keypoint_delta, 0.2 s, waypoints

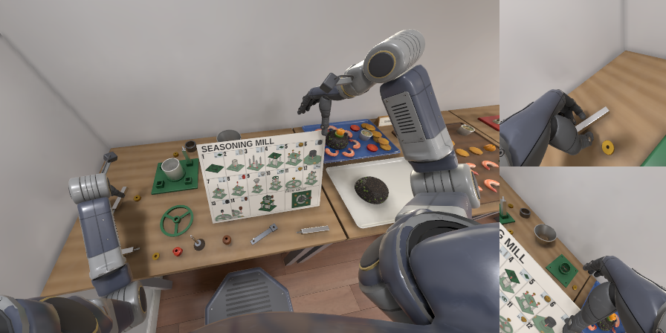R 196 321 435, 0 100 0, -41 0 91, 96, tips 15 -12 123, 21 106 124, 4 106 125, -13 107 122, -28 104 102. L -500 554 300, 3 96 28, 99 1 -13, 15, tips 15 -26 124, 15 -68 126, 6 -43 74, -10 -40 66, -21 -39 60. Base. Camera 622, 0 79 62, 100 0 0

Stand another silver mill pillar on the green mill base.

R500500499500500503500498503 L478510480494503499485503487t500500500i500500500m500500500r500500500l500500500 B500500500
